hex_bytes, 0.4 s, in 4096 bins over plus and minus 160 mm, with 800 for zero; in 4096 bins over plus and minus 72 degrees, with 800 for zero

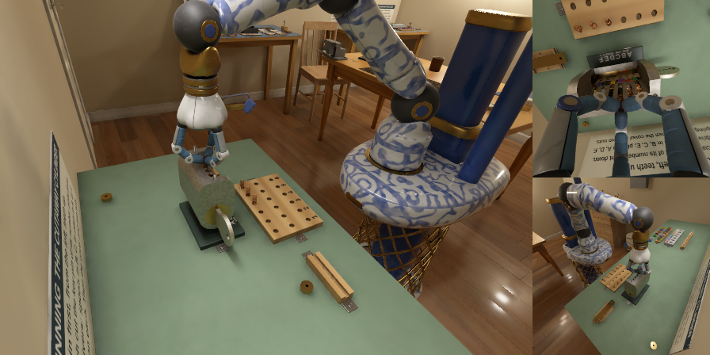R -100 339 523, 1 100 0, -19 0 -98, 6, tips 0 -11 131, 9 5 132, -10 5 131. Base. Camera 514, 4 58 82, 100 -7 0

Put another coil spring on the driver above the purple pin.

7FB7FF832800800800F0080079E82E88484C85977C85A85B800800800
